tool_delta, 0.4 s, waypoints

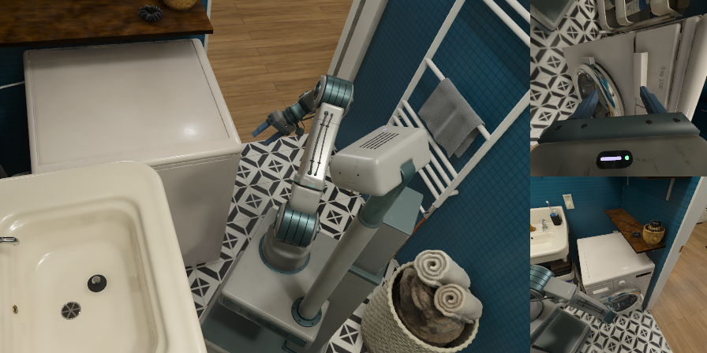R 207 1264 1148, -67 71 -24, -67 -71 -23, 77. Camera 2016, 14 79 60, 99 -17 0

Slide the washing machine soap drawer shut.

R501488465500500500513
